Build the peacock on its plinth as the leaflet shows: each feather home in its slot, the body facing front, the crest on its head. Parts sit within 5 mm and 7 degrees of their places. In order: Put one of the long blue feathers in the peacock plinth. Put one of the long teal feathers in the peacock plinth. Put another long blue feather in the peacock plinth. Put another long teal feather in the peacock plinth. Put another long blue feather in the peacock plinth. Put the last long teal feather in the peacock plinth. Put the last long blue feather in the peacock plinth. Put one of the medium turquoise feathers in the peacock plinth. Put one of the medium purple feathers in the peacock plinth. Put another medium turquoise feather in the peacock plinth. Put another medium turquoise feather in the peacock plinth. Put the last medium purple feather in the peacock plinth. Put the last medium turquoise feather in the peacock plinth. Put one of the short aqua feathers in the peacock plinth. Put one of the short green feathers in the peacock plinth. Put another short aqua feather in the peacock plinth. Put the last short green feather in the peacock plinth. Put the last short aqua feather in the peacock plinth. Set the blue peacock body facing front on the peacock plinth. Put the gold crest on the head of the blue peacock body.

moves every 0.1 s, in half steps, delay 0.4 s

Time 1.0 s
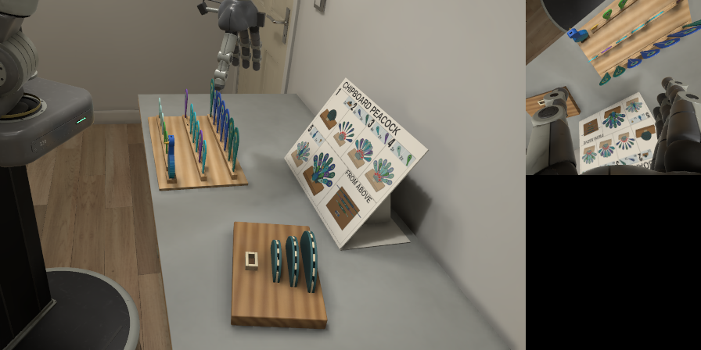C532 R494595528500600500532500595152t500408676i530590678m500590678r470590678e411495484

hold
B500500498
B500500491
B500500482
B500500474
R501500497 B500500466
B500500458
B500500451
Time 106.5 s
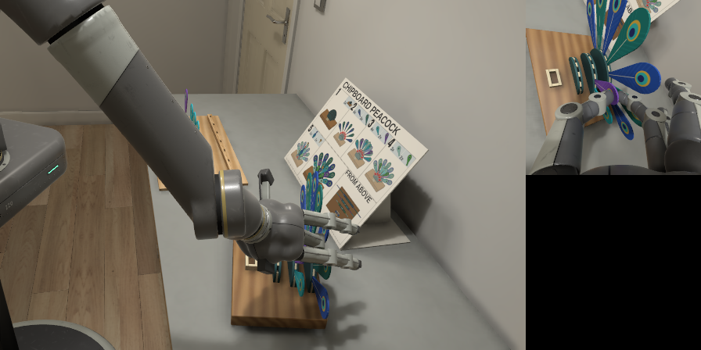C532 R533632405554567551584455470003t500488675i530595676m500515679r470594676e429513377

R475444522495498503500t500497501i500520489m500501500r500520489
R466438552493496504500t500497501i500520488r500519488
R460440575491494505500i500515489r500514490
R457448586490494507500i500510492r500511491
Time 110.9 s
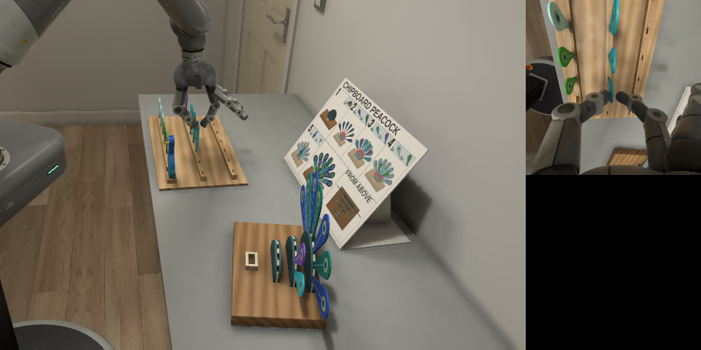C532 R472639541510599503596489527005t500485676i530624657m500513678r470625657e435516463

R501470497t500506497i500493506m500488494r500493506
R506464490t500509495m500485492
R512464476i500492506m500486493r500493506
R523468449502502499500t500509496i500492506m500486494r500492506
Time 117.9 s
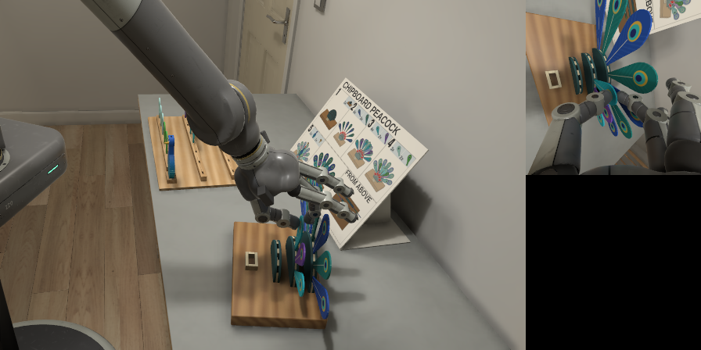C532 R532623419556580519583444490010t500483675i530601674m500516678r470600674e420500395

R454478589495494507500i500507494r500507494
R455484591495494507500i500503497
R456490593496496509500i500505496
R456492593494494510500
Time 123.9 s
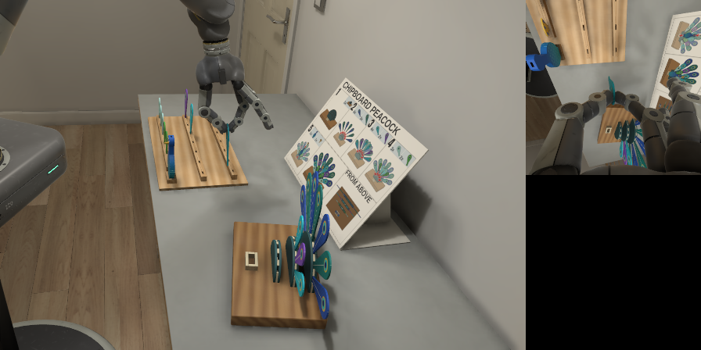C532 R496621498521597493596480518000t500488675i530597676m500509678r470597676e424500441

R547488405495506494500
R549488404495506494500
R550488406495504494500
R551492408495504496500
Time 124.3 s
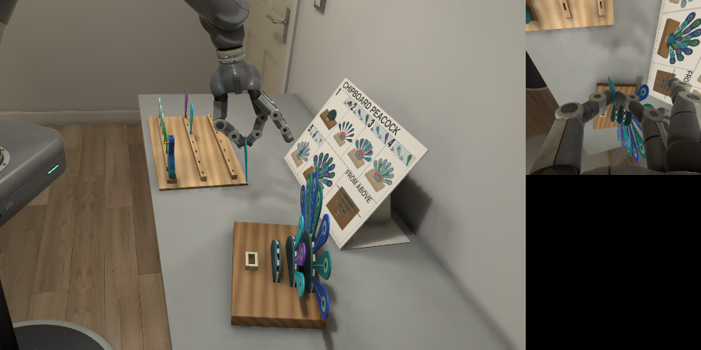C532 R507617477526596488596476514000t500488675i530597676m500509678r470596676e422498435

R550496410497504495500
R543500419497504495500e514504475
R535504434
R526508455498502496500
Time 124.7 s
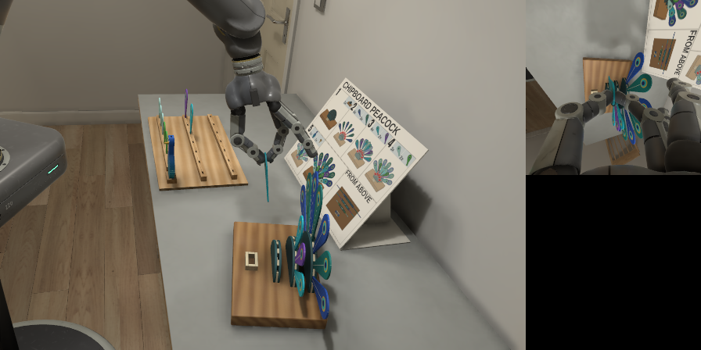C532 R517615458529594484595473512000t500488675i530597676m500509678r470596676e422498431

R516512474
R505508488
hold
hold
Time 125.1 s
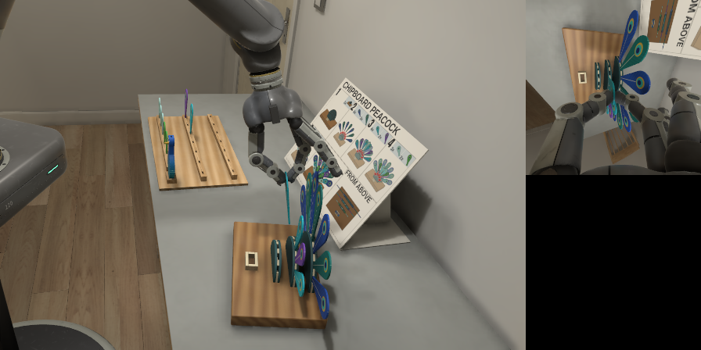C532 R527615439531593482595470510000t500488675i530597676m500509678r470596676e426499425

hold
R500502500
R499506498
R497510499
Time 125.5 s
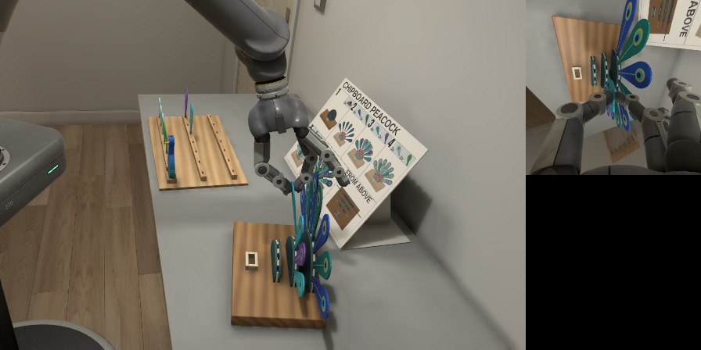C532 R529617437532593481595469509000t500488675i530597676m500509678r470596676e427500425

R497512499
R499512498
R500510496
R500510496
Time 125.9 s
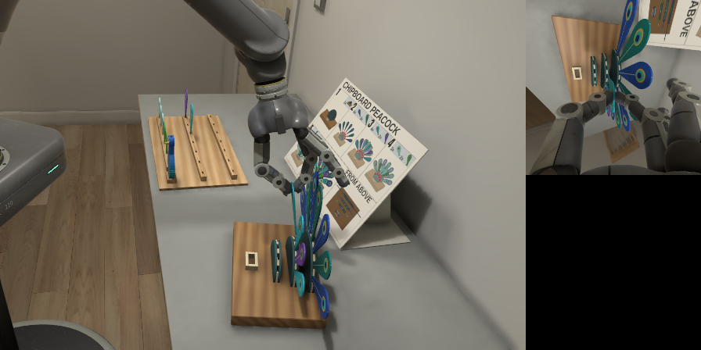C532 R528618437532593481595469509000t500488675i530597676m500509678r470596676e427500425

R499510498
R499508498
R504504498500500496500
R506502499500498491500
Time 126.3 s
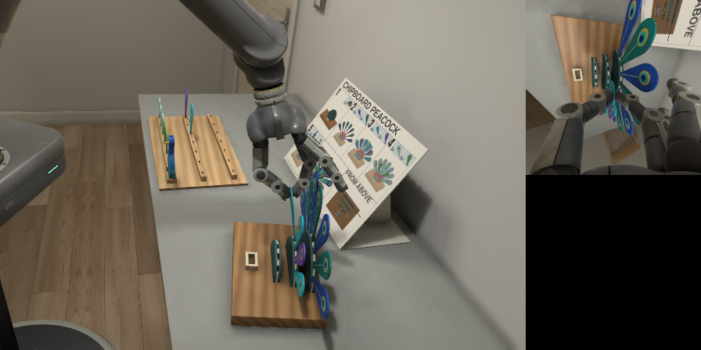C532 R528620436532593481595469509000t500488675i530597676m500509678r470596676e428500425

R507502501500496487500
R509502500500496479500
R508504498501496477500
R506506499501494477500
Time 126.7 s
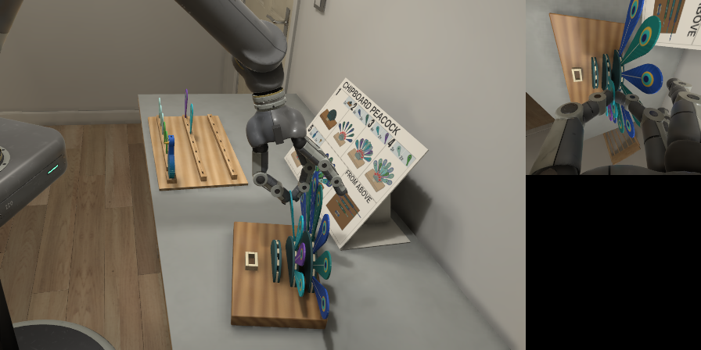C532 R529622436534592481594467510000t500488675i530597676m500509678r470596676e428500425

R506508499501496481500
R504508500500498487500
R505510497500498491500
R505510497499498494500
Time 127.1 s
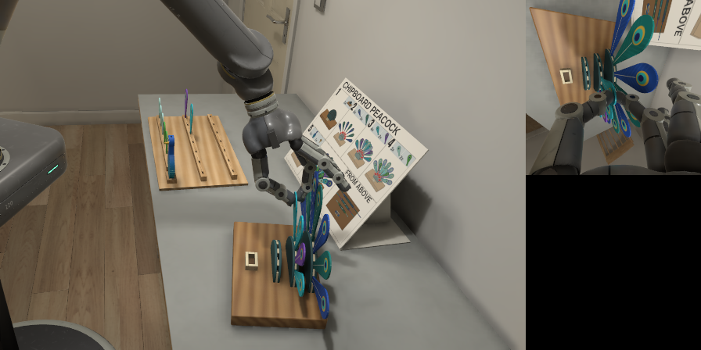C532 R531623436548586483588454512000t500489675i530597676m500510678r470596676e425499428

R504508498500498496500
hold
hold
hold
